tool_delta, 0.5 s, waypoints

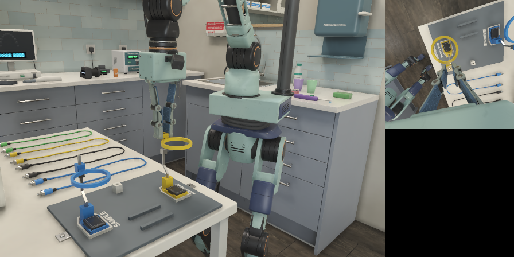R -67 212 714, 0 100 0, -74 0 -67, 15. Camera 367, 1 28 96, 100 -2 0

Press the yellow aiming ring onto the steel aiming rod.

R500501528500500500485
